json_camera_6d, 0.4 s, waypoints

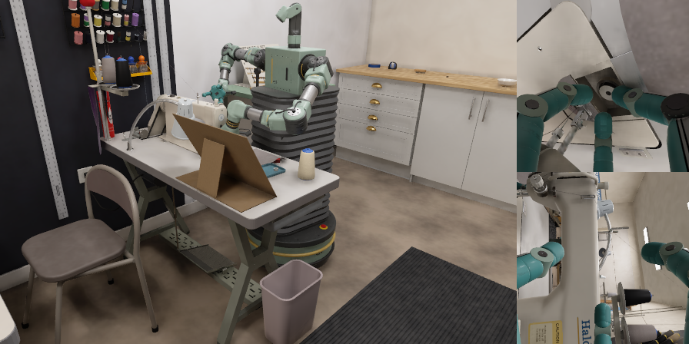R -236 -409 2020, -9 30 -95, -51 -83 -22, 80, tips 0 -48 147, 41 24 147, -42 24 147. L -163 -104 1804, -30 72 63, 62 65 -44, 22, tips 0 18 145, 17 -10 146, -17 -9 146. Base. Camera 1384, 1 -92 -39
{"right": {"position": [-0.236, -0.409, 2.020], "rotation": [0.853, -0.468, -0.229, -0.514, -0.829, -0.219], "gripper": 0.080, "thumb": [0.000, -0.048, 0.147], "index": [0.041, 0.024, 0.147], "middle": [-0.042, 0.024, 0.147]}, "left": {"position": [-0.163, -0.104, 1.804], "rotation": [0.722, -0.262, 0.640, 0.624, 0.646, -0.440], "gripper": 0.022, "thumb": [0.000, 0.018, 0.145], "index": [0.017, -0.010, 0.146], "middle": [-0.017, -0.009, 0.146]}, "base": [0.000, 0.000, 0.000]}

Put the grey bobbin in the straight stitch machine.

{"right": {"position": [-0.236, -0.409, 2.020], "rotation": [0.854, -0.468, -0.228, -0.514, -0.830, -0.219], "gripper": 0.081, "thumb": [0.000, -0.049, 0.147], "index": [0.042, 0.025, 0.147], "middle": [-0.041, 0.024, 0.147]}, "left": {"position": [-0.154, -0.114, 1.784], "rotation": [0.722, -0.263, 0.640, 0.625, 0.645, -0.440], "gripper": 0.027, "thumb": [0.000, 0.024, 0.147], "index": [0.017, -0.010, 0.146], "middle": [-0.018, -0.009, 0.146]}, "base": [0.000, 0.000, 0.000]}
